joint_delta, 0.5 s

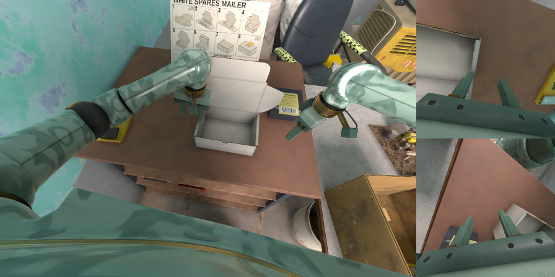R joints 76 43 -84 97 108 -93 34, 480 -190 117, -1 14 -99, -72 68 11, 56. L joints 55 23 -56 89 98 -137 103, 490 163 92, 0 13 -99, -3 99 13, 56. Torso joints 361. Base. Head 13 59. Camera 123 15 582, 50 12 -86, 23 -97 0

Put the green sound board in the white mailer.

R500498499500499500502500 L519561502548560483527510 B500500500
